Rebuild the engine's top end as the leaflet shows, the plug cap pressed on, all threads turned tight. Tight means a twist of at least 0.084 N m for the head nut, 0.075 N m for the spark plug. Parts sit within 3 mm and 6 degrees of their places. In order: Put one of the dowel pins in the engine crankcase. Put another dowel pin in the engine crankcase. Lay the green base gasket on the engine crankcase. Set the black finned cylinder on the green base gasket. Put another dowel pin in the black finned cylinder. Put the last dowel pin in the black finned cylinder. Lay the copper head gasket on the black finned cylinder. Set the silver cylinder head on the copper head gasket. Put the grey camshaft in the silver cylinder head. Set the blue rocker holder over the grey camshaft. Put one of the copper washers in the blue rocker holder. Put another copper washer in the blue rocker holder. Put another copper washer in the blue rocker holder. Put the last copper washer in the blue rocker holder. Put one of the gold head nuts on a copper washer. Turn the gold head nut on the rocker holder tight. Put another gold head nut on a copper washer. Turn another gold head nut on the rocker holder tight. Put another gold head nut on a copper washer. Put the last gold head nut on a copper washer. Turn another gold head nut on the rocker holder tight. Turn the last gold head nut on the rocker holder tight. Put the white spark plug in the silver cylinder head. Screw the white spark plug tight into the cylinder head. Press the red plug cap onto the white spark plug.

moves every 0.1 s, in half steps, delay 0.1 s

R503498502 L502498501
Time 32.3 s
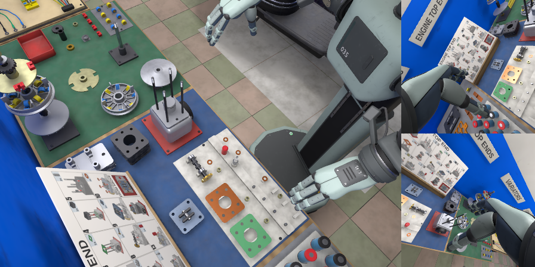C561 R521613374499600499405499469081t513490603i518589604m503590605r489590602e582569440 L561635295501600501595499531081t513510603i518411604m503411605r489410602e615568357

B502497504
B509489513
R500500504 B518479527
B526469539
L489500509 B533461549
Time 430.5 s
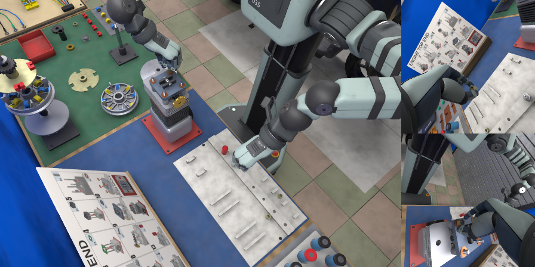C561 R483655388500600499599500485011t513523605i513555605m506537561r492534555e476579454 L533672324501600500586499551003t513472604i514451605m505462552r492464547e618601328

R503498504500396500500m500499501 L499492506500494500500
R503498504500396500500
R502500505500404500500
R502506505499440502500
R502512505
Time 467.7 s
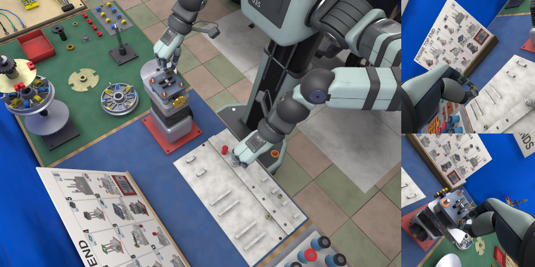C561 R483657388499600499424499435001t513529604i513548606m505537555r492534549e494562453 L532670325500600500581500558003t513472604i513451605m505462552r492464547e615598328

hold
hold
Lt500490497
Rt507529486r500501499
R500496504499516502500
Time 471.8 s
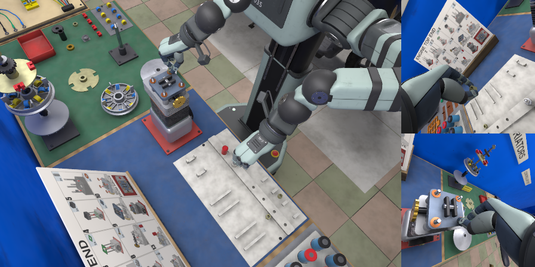C561 R484657388499600500401499513000t523537602i516532600m505537553r492536547e509567434 L532670324500600500581500558003t513471604i513451605m505462552r492464547e615597328

R496500503t493497501i498511504m500500505r500498505
R498500504500500500500t492485504i497519505m500501506 Lt502490496i501509497
R496500503t492484504i497523506m500500505r500498506
R496494503i497522505m500500504r500499505
R495482504t493491502i497521506m500499503
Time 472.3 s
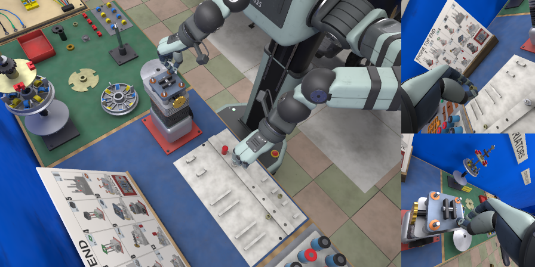C561 R484656388499600499401499514000t523532603i516536600m505538559r492534552e509567435 L532670325500600500581500558002t513471604i513450605m505462552r492464547e614597328

R495476506t494497500i497520505
R497476505i499509502
R503482504i500501500m500500501
Ri500497500
hold
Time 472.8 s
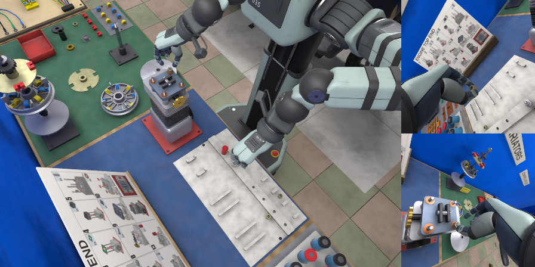C561 R483651388499600499401499514012t513523604i513559606m505537562r492534556e510564437 L532670325500600500581500558002t513471603i513450605m505462552r492464547e615598328

hold
R489500499500484500500
R478498495500466500500
R465496493500444500500e456492538
R456496489501426498500
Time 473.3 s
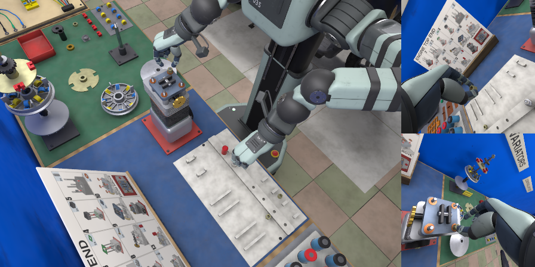C561 R481651387499600500400499501011t513523604i513556606m505537563r492534556e508563439 L532670325500600500581500558002t513471603i513450605m505462552r492464547e615598328

R447496484499412497500
R442494481499406497500
R442494481500402500500
R442496481500402500500
R442496481498402499500 Lt500491497
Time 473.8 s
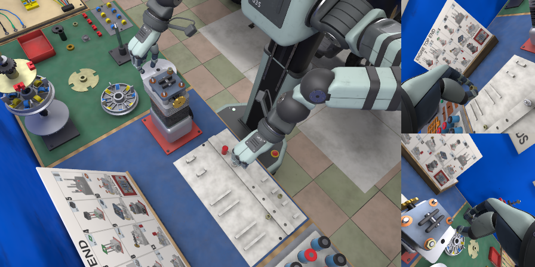C561 R467650382500600500429500429011t513523604i513556606m505537563r492534556e489564458 L532670325500600500581500558002t513471603i513450605m505462552r492464547e615598328

R440494480498400499500
R440494480498400499500
R443494479497402501500
R450496483497412501500
R458496485500422500500
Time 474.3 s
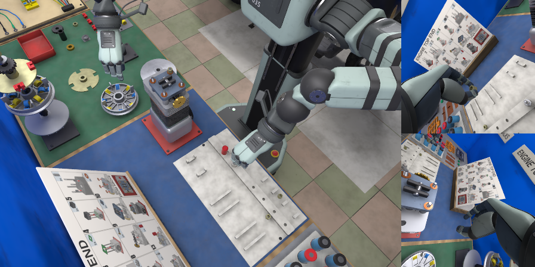C561 R451648376500600500513500401011t513523604i513556606m505537563r492534556e474577462 L532670325500600500581500558002t513471603i513450605m505462552r492464547e615598328

R467496490500438500500
R476496494500456500500
R487496500500476500500
hold
R503498504498498499500
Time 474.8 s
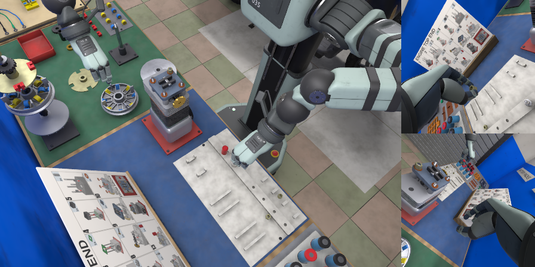C561 R442648372500600501559501419011t513523604i513556606m505537563r492534556e471593448 L532670325500600500581500558002t513471603i513450605m505462552r492464547e615598328

hold
hold
hold
hold
R503498504
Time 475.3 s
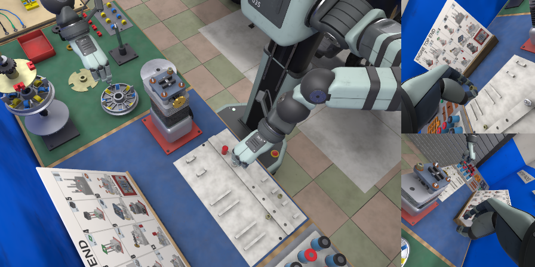C561 R442648372500600500560500420011t513523604i513556606m505537563r492534556e471593448 L532670325500600500581500558002t513471603i513450605m505462552r492464547e615598328

R504498505
R504498505
hold
hold
L484490519
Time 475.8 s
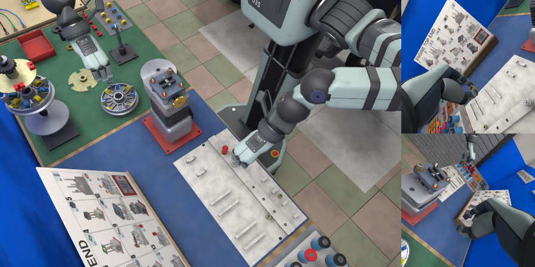C561 R443648372500600500560500420011t513523604i513556606m505537563r492534556e471593448 L532670325500600500581500558002t513471603i513450605m505462552r492464547e615598328

L464480535
L444472552
L432468562
L427464566
L427464566e400452532
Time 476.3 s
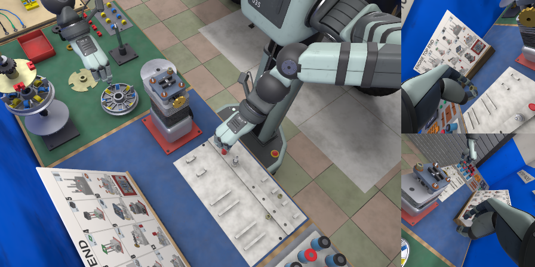C561 R442648372500600500560500420011t513523604i513556606m505537563r492534556e471593448 L519664336501600500581500558002t513471603i513450605m505462552r492464547e599586330

L428466564
L428466564
L429464562
L430464565
L430464565
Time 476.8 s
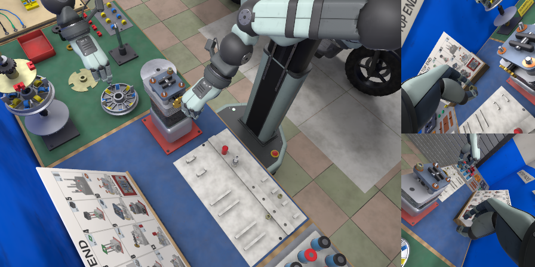C561 R442648372500600500560500420011t513523604i513556606m505537563r492534556e471593448 L499655353501600500581499558002t513471603i513450605m505462552r492464547e574574342

L431466563
L439474556
L450486544501500503500e450506535
L466502530
R504498500 L482514518
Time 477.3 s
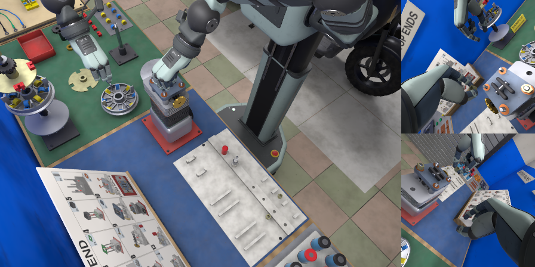C561 R442648373500600500560500420011t513523604i513556606m505537563r492534556e471593448 L483649367500600500581500558002t513471603i513450605m505462552r492464547e558570356

L495512506
hold
hold
L504498502
L504500502
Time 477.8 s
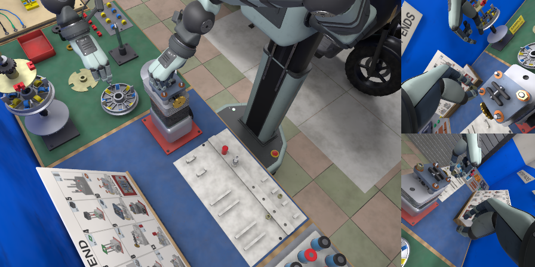C561 R442648373500600500560500420011t513523604i513556606m505537563r492534556e471593448 L481651368500600500581500558002t513471603i513450605m505462552r492464547e555571358

L504508502
L504516502499500502500
L504518502
L504514500
L503512499
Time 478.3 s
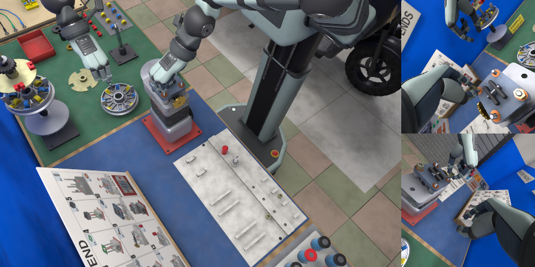C561 R442648373500600500560500420011t513523604i513556606m505537563r492534556e471593448 L481654369499600500581501558002t513471603i513450605m505462552r492464547e554572357

L502510501
hold
hold
hold
hold
